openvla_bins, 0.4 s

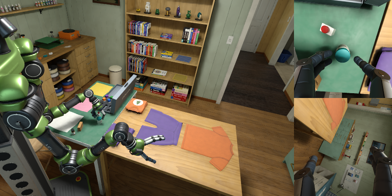R 57 280 944, 92 21 34, 29 -94 -19, 126, tips 0 -75 146, 12 74 147, -12 74 147. L -412 161 1494, -6 81 59, 94 24 -24, 53, tips 0 36 146, 12 -35 147, -12 -35 146. Base. Camera 1895, 6 -81 -58

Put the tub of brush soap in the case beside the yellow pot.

128 128 128 128 128 128 255 128 128 128 128 128 128 128 128 128 128 134 132 128 128 128 108 128 128 128 128 128 128 128 128 128 128 128 128
